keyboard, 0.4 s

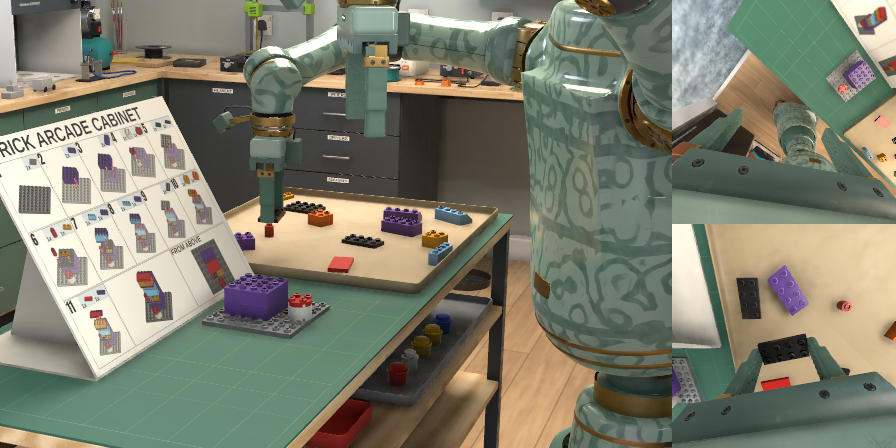R -96 422 1711, -1 100 0, 15 0 99, 63. L 33 193 1211, 0 100 0, -15 0 99, 110. Base. Camera 499, 0 25 97, 100 -1 0

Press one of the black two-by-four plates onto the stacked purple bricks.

R> d26 r5 s87 e4 x10
